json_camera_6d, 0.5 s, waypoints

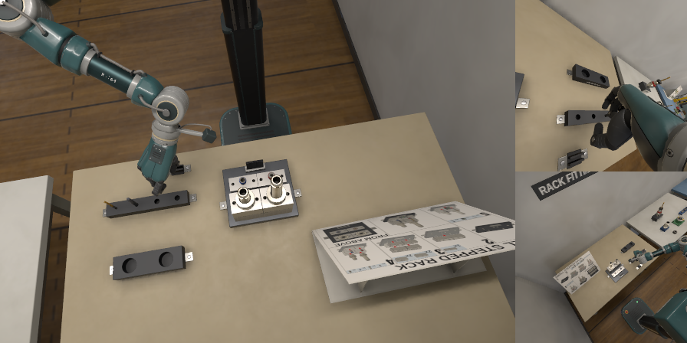R -236 22 804, -10 38 92, -39 84 -39, 19, tips 16 23 106, 17 70 108, 6 43 74, -10 40 66, -21 39 60. Base. Camera 869, -5 -37 -93
{"arm": {"position": [-0.236, 0.022, 0.804], "rotation": [0.916, 0.397, -0.060, -0.388, 0.837, -0.386], "gripper": 0.019, "thumb": [0.016, 0.023, 0.106], "index": [0.017, 0.070, 0.108], "middle": [0.006, 0.043, 0.074], "ring": [-0.010, 0.040, 0.066], "little": [-0.021, 0.039, 0.060]}, "base": [0.000, 0.000, 0.000]}

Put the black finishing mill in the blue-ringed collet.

{"arm": {"position": [-0.363, 0.069, 0.816], "rotation": [0.793, 0.606, -0.059, -0.585, 0.731, -0.351], "gripper": 0.017, "thumb": [0.018, 0.024, 0.107], "index": [0.017, 0.069, 0.108], "middle": [0.007, 0.044, 0.075], "ring": [-0.010, 0.040, 0.067], "little": [-0.021, 0.039, 0.060]}, "base": [0.000, 0.000, 0.000]}
